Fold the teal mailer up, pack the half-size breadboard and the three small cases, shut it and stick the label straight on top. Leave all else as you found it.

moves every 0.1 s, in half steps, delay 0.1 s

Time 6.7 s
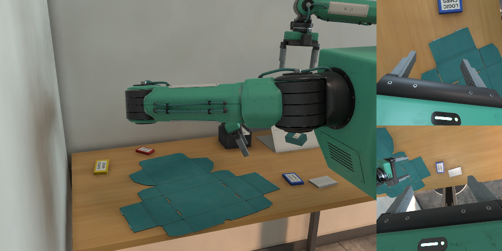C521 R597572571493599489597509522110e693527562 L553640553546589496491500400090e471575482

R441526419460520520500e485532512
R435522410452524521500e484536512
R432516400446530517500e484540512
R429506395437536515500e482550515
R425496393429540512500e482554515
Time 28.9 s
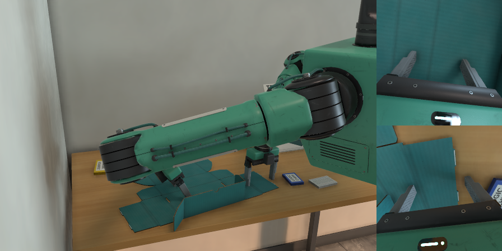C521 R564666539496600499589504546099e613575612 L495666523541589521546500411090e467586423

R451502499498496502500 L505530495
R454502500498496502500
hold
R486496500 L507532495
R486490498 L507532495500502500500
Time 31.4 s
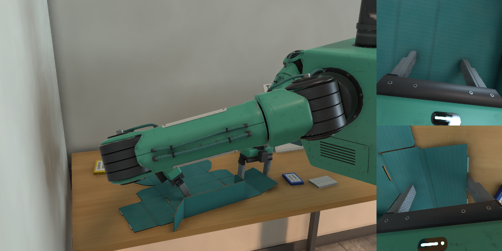C521 R558663539491599496587510548101e613574612 L494666523541589521546500411090e467587423

R472436484487500522500e530478512
R465442481487500522500e521486507
R454466476490500515500e492498497
R446490471495500509500e462508487
R441510468e445516479
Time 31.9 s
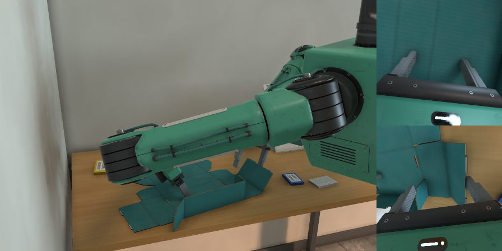C521 R551650535475596486584529546100e618570614 L494666523541589521546500411090e467587423

R441516468e440518474
R446524471e446524473
R450532473e454528476
R463546479e465534477
R474548485500500500500e473534479
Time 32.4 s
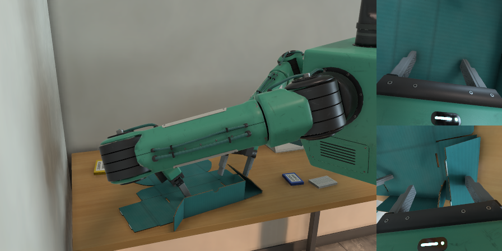C521 R537654528474595486584530546101e604575608 L494666523541589522546500411090e467587423

R485514494507500489500e463496481
R494468497513500476500
R498432500516500472500
R503420506514500472480
R504428532510500483500
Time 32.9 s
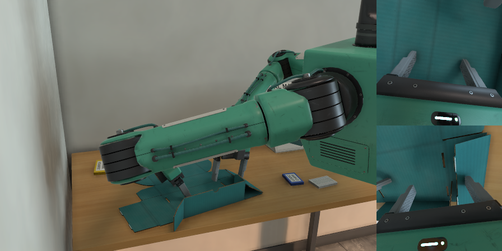C521 R534653526487599493587514548100e592571602 L494666523541589522546500411090e467587423

R502448558 L507532495
R501474583e551474533
R497494595e557484535
R497510597
R497520593
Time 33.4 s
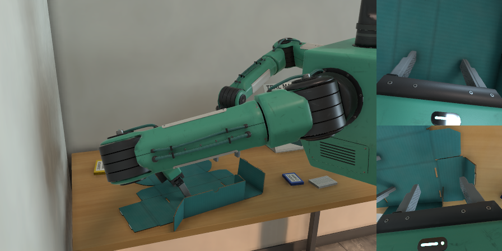C521 R534643541495600498587506548080e599561606 L494666523541589522546500411090e467587423

R498546573
R499572549
R499590522500500500500e499550496
R501592508e491546491
R502570500
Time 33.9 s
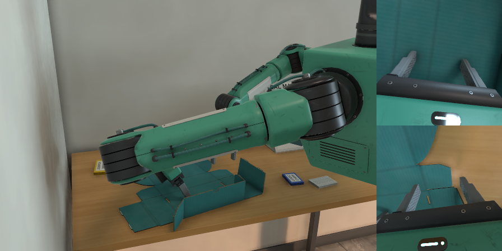C521 R533656557495600497588506548080e607569610 L494666523541589522546500411090e467587423

R500542500
R498516500
R500508500
hold
hold
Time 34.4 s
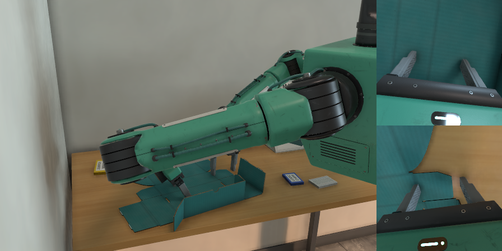C521 R533666557495600498588505548080e605574608 L494666523541589522546500411090e467587423

R483506492
R468504486
R468502486
R483502492
R491496495
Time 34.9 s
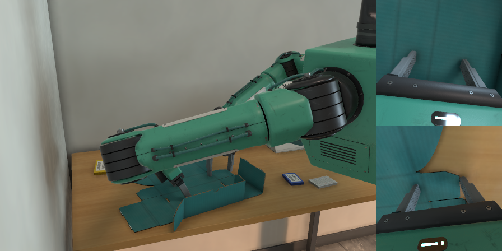C521 R529666556496600498588504548082e601575606 L494666523541589521546500411090e467587423

R491490495
R489482495
R489476495
R487472494
R485470492
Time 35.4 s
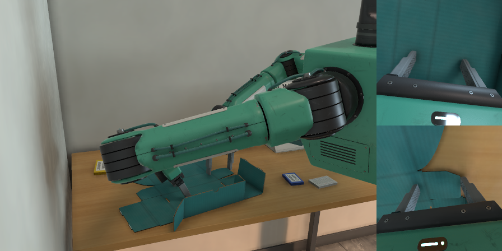C521 R529663556496600498588505548083e601573607 L494666523541589521546500411090e467586423

R480468489e487480496
R481474491
R502508502
R524544513
R520550511
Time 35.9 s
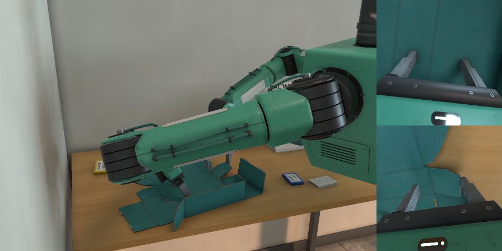C521 R528658555496600498588504548081e601570607 L494666523541589521546500411090e467587423

R506530503
R491512495
R487502492
R487488494495500509500
R491474495490500517500
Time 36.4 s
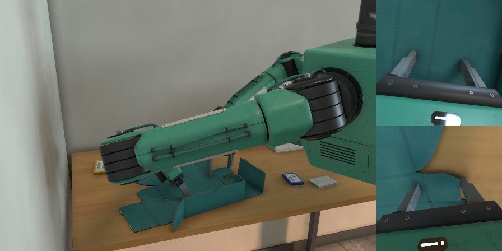C521 R529666556495600497588506548081e602574607 L494666523541589522546500411090e467587423

R489458493485500526500
R485448492484500530500e554488525
R480444489482500533500
R474448485484500530500
R467468482487500522500
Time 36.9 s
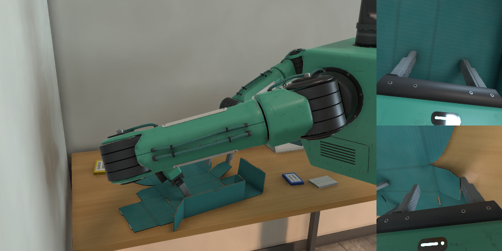C521 R526655554473595486584530546081e613573612 L494666523541589521546500411090e467587423

R457486478492500513500
R450502473497500506500
R446510471e446510477
R448518471e444514473
R450524475e448518473
